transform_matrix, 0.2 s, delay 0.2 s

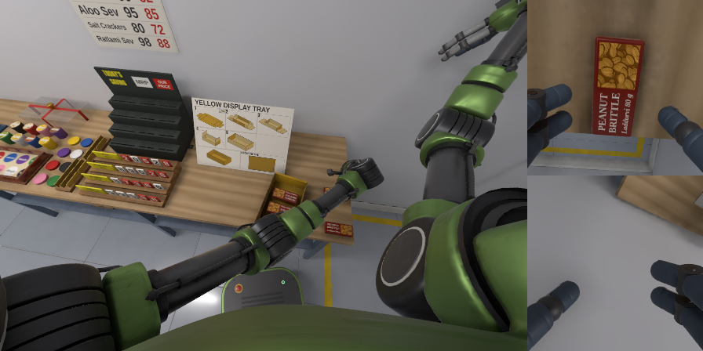R 643 -648 471, 37 25 -89, -29 95 14, 55, tips 0 -37 145, 12 36 146, -12 35 147. L 435 -370 61, 0 0 -100, 96 -29 0, 67, tips 0 43 145, 12 -41 147, -12 -41 147. Base. Camera 103 -13 769, 52 -6 -85, -12 -99 0
right matrix: -0.882 -0.288 0.373 0.643 -0.204 0.947 0.250 -0.648 -0.425 0.144 -0.893 0.471; gripper: 0.055; thumb: 0.000 -0.037 0.145; index: 0.012 0.036 0.146; middle: -0.012 0.035 0.147
left matrix: 0.288 0.958 -0.002 0.435 0.958 -0.288 -0.001 -0.370 -0.002 -0.002 -1.000 0.061; gripper: 0.067; thumb: 0.000 0.043 0.145; index: 0.012 -0.041 0.147; middle: -0.012 -0.041 0.147
base: 0.000 0.000 0.000

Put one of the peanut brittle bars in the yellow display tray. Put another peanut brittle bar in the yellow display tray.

right matrix: -0.882 -0.288 0.373 0.643 -0.204 0.947 0.250 -0.648 -0.426 0.144 -0.893 0.471; gripper: 0.056; middle: -0.012 0.036 0.147
left matrix: 0.280 0.960 0.006 0.436 0.960 -0.280 -0.001 -0.369 0.000 0.006 -1.000 0.020; gripper: 0.051; thumb: 0.000 0.034 0.145; index: 0.012 -0.033 0.147; middle: -0.012 -0.033 0.147
